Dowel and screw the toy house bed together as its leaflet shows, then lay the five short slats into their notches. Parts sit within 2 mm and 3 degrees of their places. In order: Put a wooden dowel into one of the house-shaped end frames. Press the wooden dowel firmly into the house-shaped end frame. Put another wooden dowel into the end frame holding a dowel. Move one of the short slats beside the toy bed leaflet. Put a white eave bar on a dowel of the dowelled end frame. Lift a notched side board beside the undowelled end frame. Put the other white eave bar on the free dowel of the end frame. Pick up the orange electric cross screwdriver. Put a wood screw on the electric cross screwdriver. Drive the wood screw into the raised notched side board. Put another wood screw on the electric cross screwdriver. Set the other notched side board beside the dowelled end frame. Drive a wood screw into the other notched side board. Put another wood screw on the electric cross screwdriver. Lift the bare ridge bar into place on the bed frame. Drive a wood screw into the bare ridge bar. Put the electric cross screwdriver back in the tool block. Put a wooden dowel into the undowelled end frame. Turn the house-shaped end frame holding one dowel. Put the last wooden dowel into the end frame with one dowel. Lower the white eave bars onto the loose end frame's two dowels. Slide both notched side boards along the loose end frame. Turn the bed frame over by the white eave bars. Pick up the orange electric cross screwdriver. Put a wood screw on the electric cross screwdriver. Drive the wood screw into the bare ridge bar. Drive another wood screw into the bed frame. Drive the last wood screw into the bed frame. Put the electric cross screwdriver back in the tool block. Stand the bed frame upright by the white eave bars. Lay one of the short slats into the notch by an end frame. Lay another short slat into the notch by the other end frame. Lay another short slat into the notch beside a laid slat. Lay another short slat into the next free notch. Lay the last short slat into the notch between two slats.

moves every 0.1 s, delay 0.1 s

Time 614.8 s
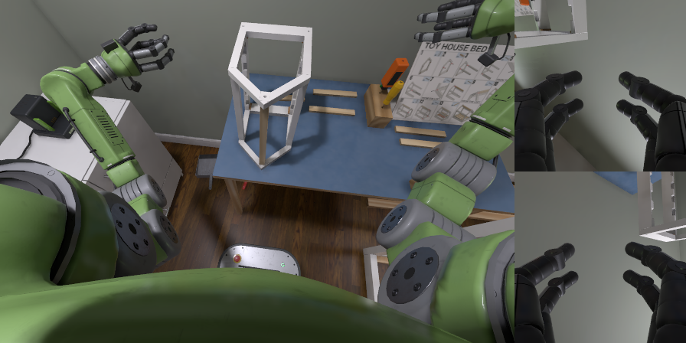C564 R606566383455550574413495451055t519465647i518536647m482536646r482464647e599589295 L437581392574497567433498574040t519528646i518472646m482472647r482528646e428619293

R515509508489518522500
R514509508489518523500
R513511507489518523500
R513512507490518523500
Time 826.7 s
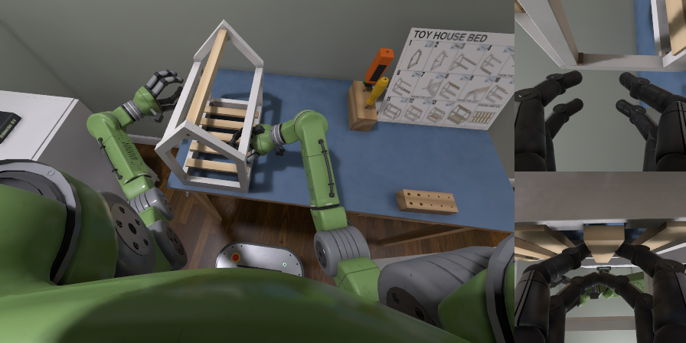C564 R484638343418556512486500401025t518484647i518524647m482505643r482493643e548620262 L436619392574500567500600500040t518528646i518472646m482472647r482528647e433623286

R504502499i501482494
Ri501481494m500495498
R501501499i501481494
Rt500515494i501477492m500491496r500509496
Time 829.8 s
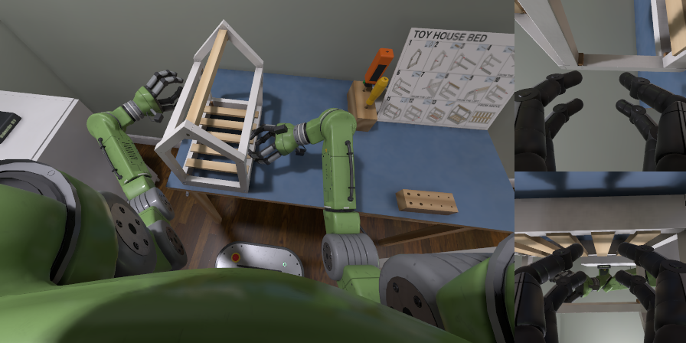C564 R499634341418556512486500401037t519474646i518527646m482526646r482475646e551618259 L436619392574500567500600500040t518528646i518472646m482472647r482528647e433623286

hold
R513499497 L491491495
R526499495 L479481491
R537499494 L469473488
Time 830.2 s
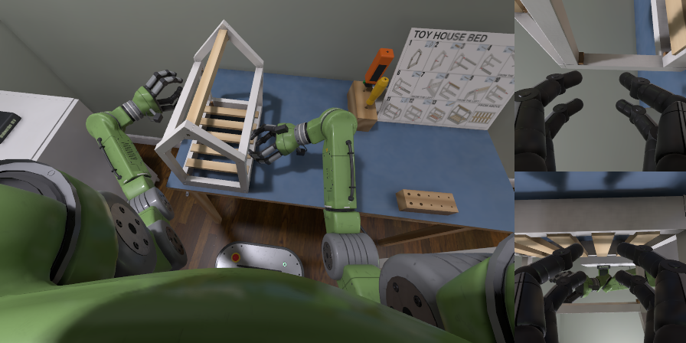C564 R501634341418557512486500401036t519474646i518526646m482526646r482475646e552618259 L435618391574500567500600499040t518528646i518472646m482472647r482528647e432623286

R542500493 L464469486
R542500494 L460466485
R539500494 L459465485
R533499495 L459465485
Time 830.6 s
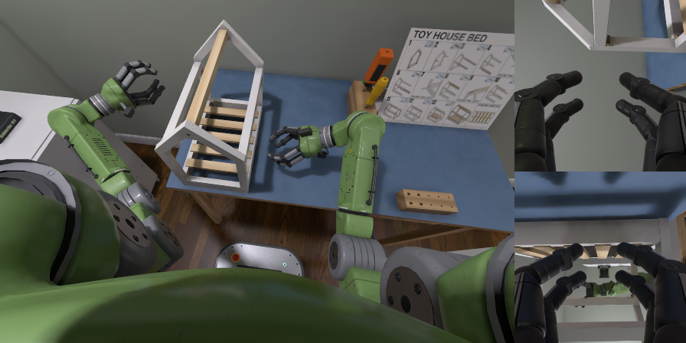C564 R518634338418556512486500401036t519474646i518526646m482526646r482475646e555617257 L419605386574500567500600500040t518528646i518472646m482472647r482528647e424618288

R526500496 L459465485
R515500498 L459465484
L460466485
L464469486
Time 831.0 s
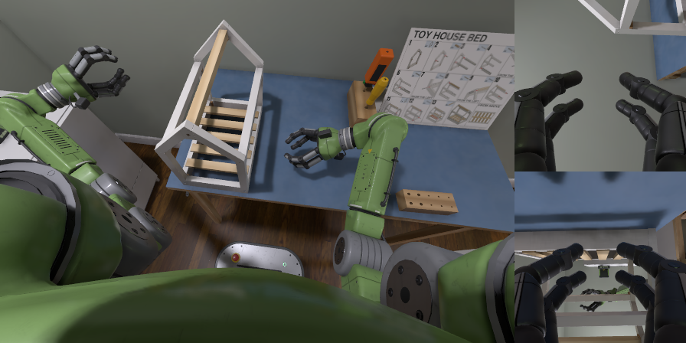C564 R529634337418556512486500401036t519474646i518526646m482526646r482475646e557615258 L399588379574500567500600500040t518528646i518472646m482472647r482528647e409606290

L469473488
L474477490
L480482492
L490489494
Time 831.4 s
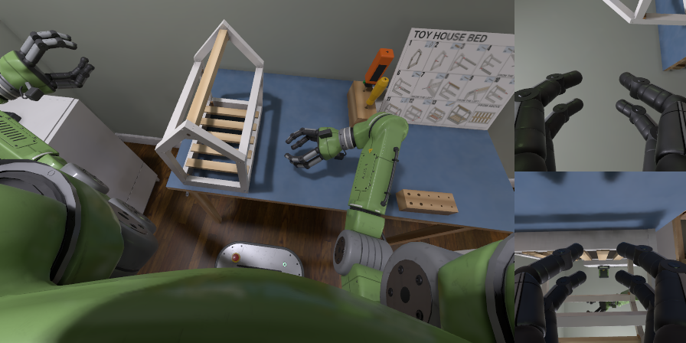C564 R529634337418556512486500401036t519474646i518526646m482526646r482475646e557615258 L385578375574500567500600500040t518528646i518472646m482472647r482528647e400597291

L498495497
hold
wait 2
R501499498
hold
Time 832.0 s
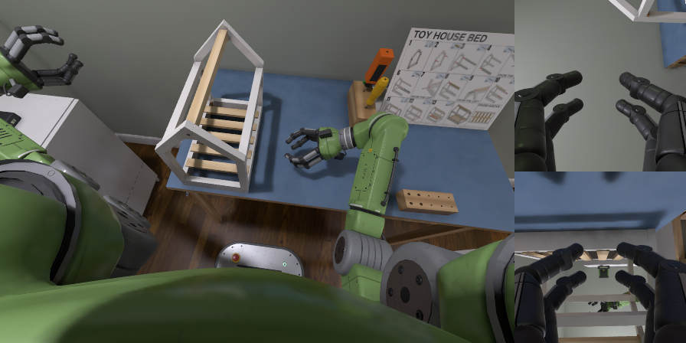C564 R529634337418556512486500401036t519474646i518526646m482526646r482475646e557615258 L384576374574500567500600500040t518528646i518472646m482472647r482528647e399597291

hold
hold
L502499499
hold
hold
